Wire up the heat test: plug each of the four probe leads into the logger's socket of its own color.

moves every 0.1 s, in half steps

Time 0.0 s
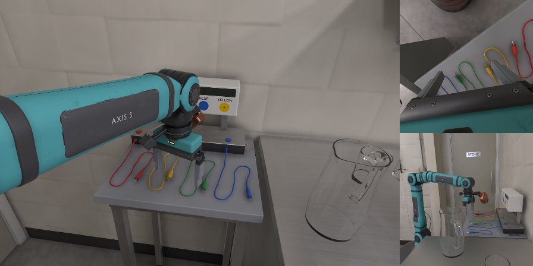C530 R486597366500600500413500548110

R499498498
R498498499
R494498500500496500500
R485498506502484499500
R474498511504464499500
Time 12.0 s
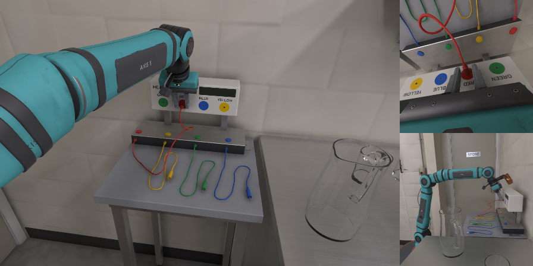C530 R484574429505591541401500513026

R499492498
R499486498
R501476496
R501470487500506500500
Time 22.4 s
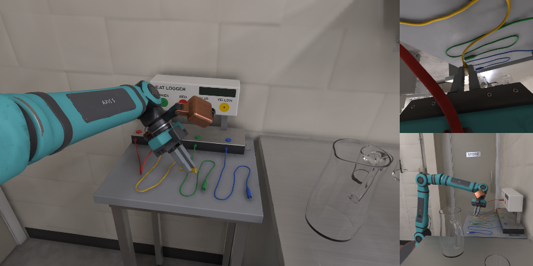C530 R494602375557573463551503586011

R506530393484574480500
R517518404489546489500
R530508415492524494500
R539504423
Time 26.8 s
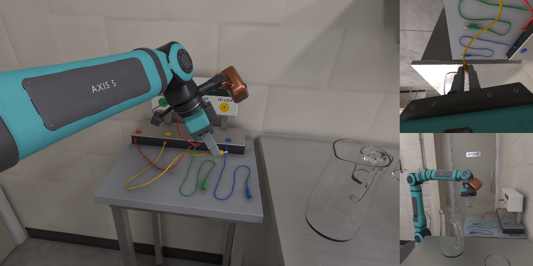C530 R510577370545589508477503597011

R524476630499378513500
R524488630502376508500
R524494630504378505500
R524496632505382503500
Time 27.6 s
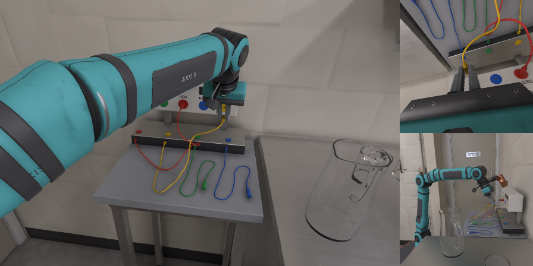C530 R517574410507591540402500518011

R506498536502488499500
R502498516
R500498508
hold
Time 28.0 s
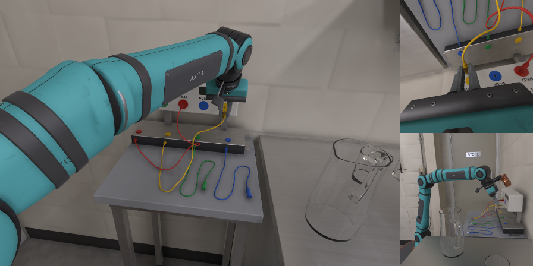C530 R518574414505591541401500513011

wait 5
R498498499
hold
hold
R499496504
R499496511
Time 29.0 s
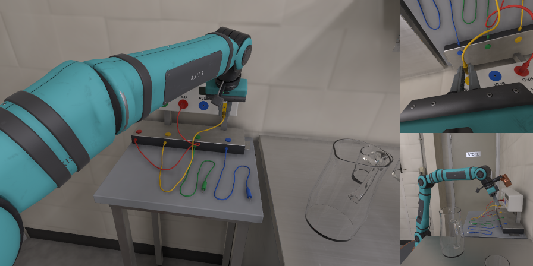C530 R518574415505591541401500513011

R499496519
R498496523
R500494523501500502500
R500496521
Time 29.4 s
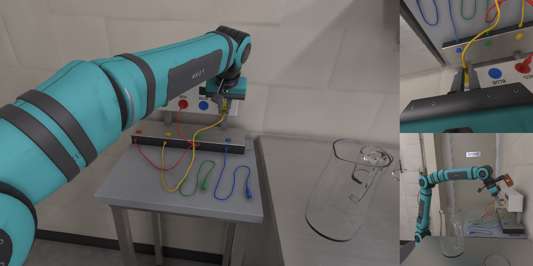C530 R518574418505591541401500513011

R500498515
R499496511
R500496508
R501496510
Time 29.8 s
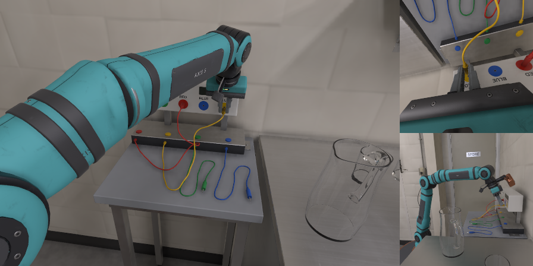C530 R518573421505591541401499513011

R500498516
R501498518502500499500
R501500520504500499500
R501500520
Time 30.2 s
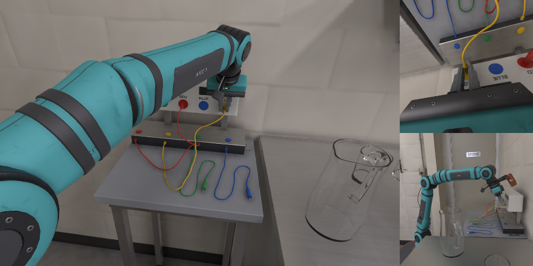C530 R519573423505591541401499513011

R501500518506500498500
R501502518
R500502516506500498500
hold
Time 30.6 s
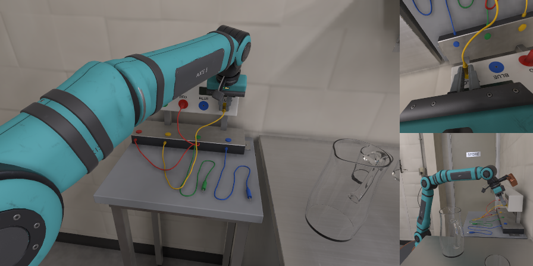C530 R519573424505590542401500513011

R500500506502500499500
R499498502500500500500
R498498499498500501500
R497496497
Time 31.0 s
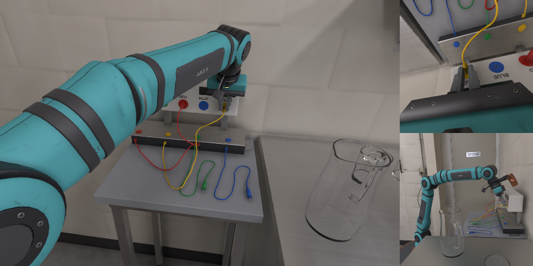C530 R519573425505591541401499513011

hold
hold
hold
R497498497500500500515
hold
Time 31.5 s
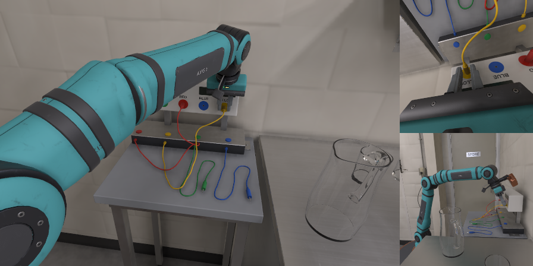C530 R519573425505591541401499513026

hold
R499496498
hold
R499494498
R499490498
R499480496
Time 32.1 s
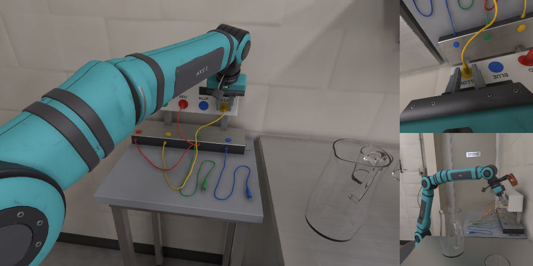C530 R519573424505591541401499513026

R498472492500502500500
R494468479500514500500
R490466463500530500500
R486474442500562500500
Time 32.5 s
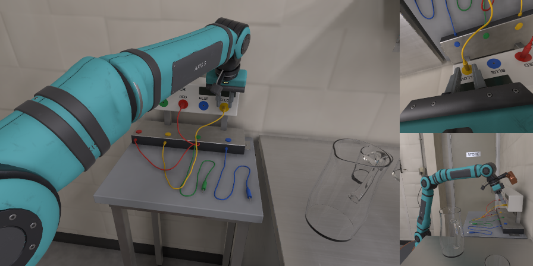C530 R518569422507591541402499519026

R485482423500590500500
R484492413499612498500
R483494409498622499500
R481498408498628501500
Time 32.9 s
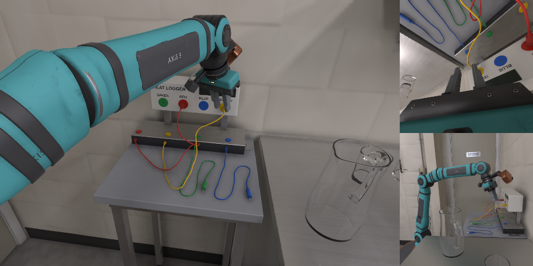C530 R516567411524591533420499560026

R480498406497632503500
R475502403495636505500
R472504398496642507500
R467520395498646507500
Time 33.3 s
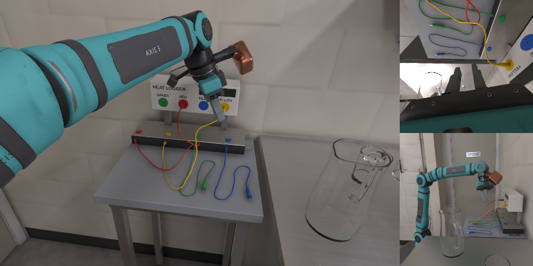C530 R513568395536593505489499599026

R464540394498650509500
R464558398500650508500
R463570404500650508500
R466578420502648508500
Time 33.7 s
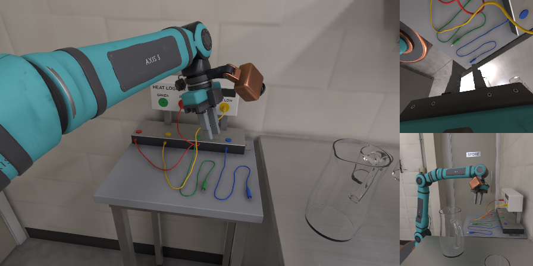C530 R507576379525595480565499576026

R471580441502648506500
R478582465501638504500
R485584481501620504500
R489582491499592502500
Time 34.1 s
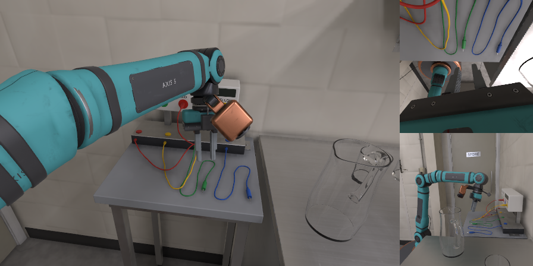C530 R503589372503596471600499510026

R493578496499560502500
R495564497499532502500
R498546499
R498526499500506500500
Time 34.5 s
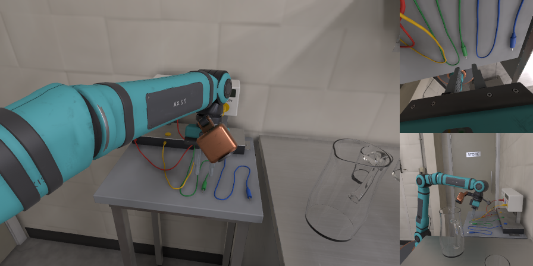C530 R503600371495596471599501483026

R499514498
hold
R499502498
hold
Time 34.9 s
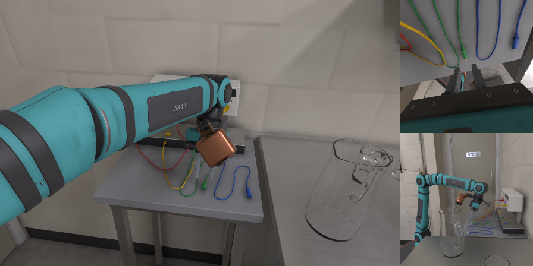C530 R503602371494596471598500482026

hold
hold
R499506498500500500497
R499514498498500501494
R500528500494498500500
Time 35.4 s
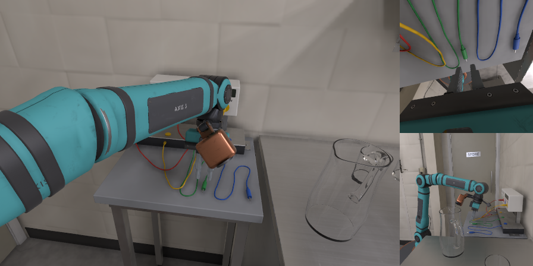C530 R503603371494595471598500482020

R501536502488498501500
R503542510486500502500
R502540516486500502500
R503532520488500501500
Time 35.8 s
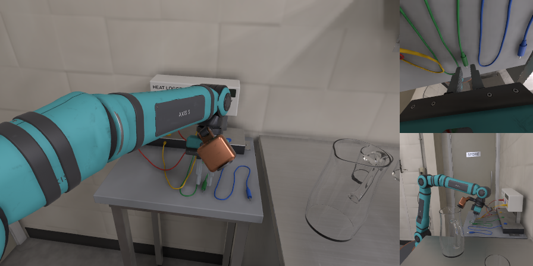C530 R503609372494594465598500483020

R501522520490500503500
R502514516
R501508510496500501500
hold
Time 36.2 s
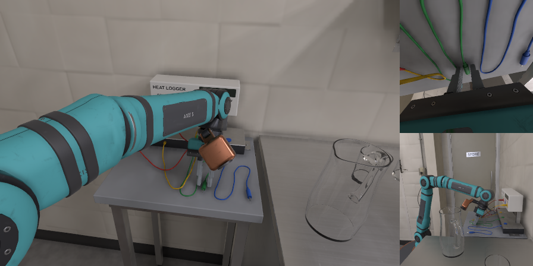C530 R504613376493592460598500483020

hold
hold
R499498498500500500480
hold
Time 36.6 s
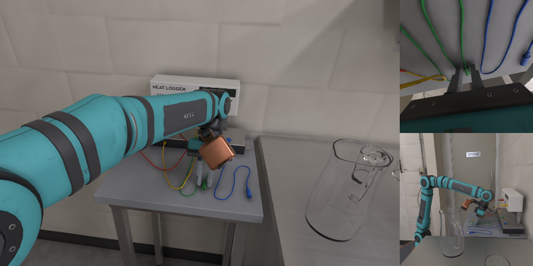C530 R504613376493591460598500483020

hold
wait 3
R501488489
R505472480
R508444469502496499500
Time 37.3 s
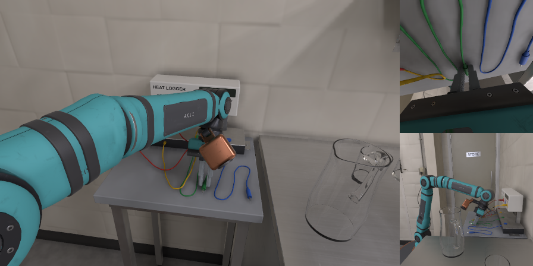C530 R504612375493591460599500483011

R512420459502488499500
R515402456500466500500
R517392458500442500500
R517388470499412498500
